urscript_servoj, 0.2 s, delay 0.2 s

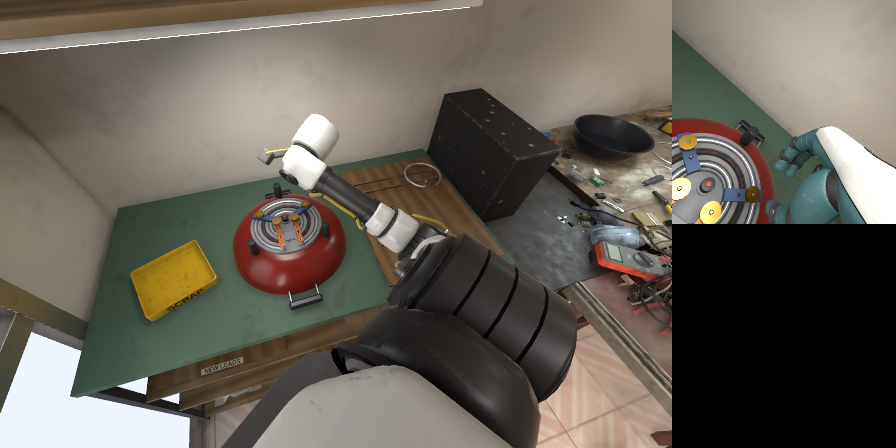R joints 9 41 111 21 -86 38, 465 -442 219, 0 0 -100, 88 -47 0, 31, tips 15 24 124, 24 70 125, 6 70 125, -10 40 66, -21 39 59. Torso joints 455. Base. Head -51 51. Camera 38 -65 732, 40 -49 -78, -78 -63 0
servoj([0.1622, 0.7127, 1.9369, 0.3662, -1.4990, 0.6673])
rq_move(171)
set_thumb([0.015, 0.024, 0.124])
set_index([0.024, 0.070, 0.125])
set_middle([0.006, 0.070, 0.125])
set_ring([-0.010, 0.040, 0.066])
set_little([-0.021, 0.039, 0.059])
set_torso([0.455])
set_base([0.000, 0.000, 0.0000])
set_head([-0.8902, 0.8883])

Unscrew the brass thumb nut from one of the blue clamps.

servoj([0.2452, 0.5204, 1.8398, 0.0593, -1.6258, 0.8107])
set_base([0.000, 0.000, 0.0005])
